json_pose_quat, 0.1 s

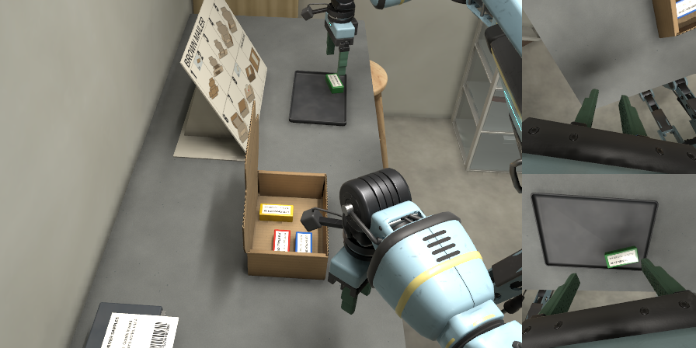R 437 -540 105, 0 0 -100, 24 -97 0, 98. L 432 274 174, 0 -1 -100, -58 -81 1, 34. Base. Camera 544 815 901, 5 -74 -67, -100 -7 1
{"right": {"position": [0.437, -0.540, 0.105], "rotation": [0.002, -0.992, -0.123, 0.001], "gripper": 0.098}, "left": {"position": [0.432, 0.274, 0.174], "rotation": [0.005, 0.952, -0.305, 0.000], "gripper": 0.034}, "base": [0.000, 0.000, 0.000]}

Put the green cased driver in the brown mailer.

{"right": {"position": [0.433, -0.559, 0.078], "rotation": [-0.002, -0.992, -0.127, 0.006]}}
